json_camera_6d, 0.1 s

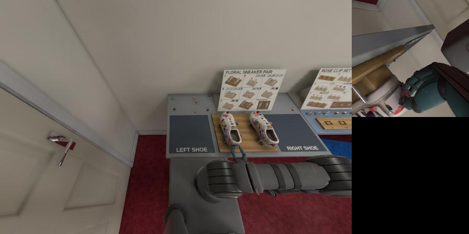R 350 176 669, 3 -86 52, -99 3 11, 11, tips 12 27 104, 19 50 105, 5 50 105. Base. Head 0 56. Camera 1537, 0 -56 -83
{"arm": {"position": [0.350, 0.176, 0.669], "rotation": [0.109, 0.515, 0.850, -0.994, 0.034, 0.106], "gripper": 0.011, "thumb": [0.012, 0.027, 0.104], "index": [0.019, 0.050, 0.105], "middle": [0.005, 0.050, 0.105]}, "base": [0.000, 0.000, 0.000], "head": [0.000, 0.978]}

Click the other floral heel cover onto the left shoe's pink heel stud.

{"arm": {"position": [0.350, 0.170, 0.673], "rotation": [0.108, 0.515, 0.850, -0.994, 0.033, 0.107], "gripper": 0.000, "thumb": [0.012, 0.040, 0.100], "index": [0.019, 0.045, 0.103], "middle": [0.005, 0.042, 0.102]}, "base": [0.000, 0.000, 0.000], "head": [0.000, 0.978]}
